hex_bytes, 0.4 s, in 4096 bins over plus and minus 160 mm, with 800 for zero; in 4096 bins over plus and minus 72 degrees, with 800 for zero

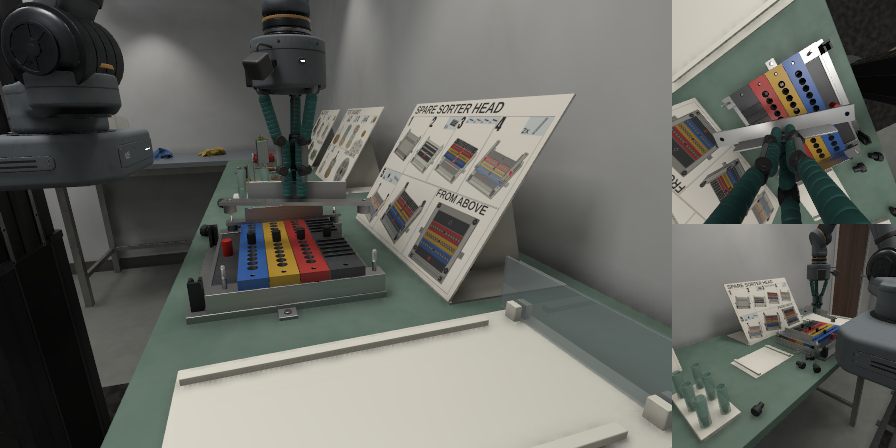R -63 105 523, 0 100 0, -90 0 -44, 8. Base. Camera 248, -1 30 96, 100 2 0

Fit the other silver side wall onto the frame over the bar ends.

B7392C9117FA7F763EFF7800800800
